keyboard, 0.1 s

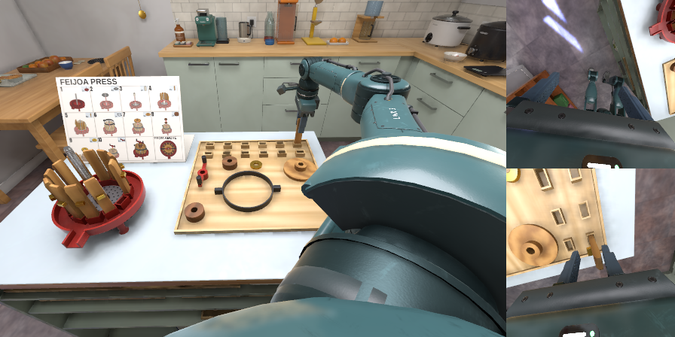R 176 406 709, -1 99 10, -2 -10 99, 41. L -438 171 -9, 0 100 0, 65 0 76, 110. Base. Head -50 41. Camera 513, 0 66 75, 100 0 0

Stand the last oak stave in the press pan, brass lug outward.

R> x35
